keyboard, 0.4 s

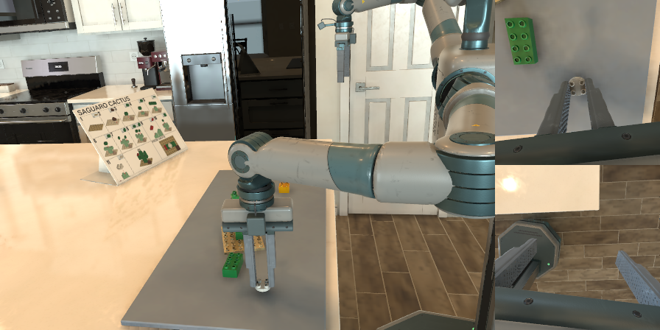R 357 260 1627, 0 100 0, 36 0 93, 128. L -6 493 684, 0 100 0, 100 0 -10, 24. Base. Camera 537, -2 35 94, 100 7 0

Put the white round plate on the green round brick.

L> a14 r60 w63 q3 x24
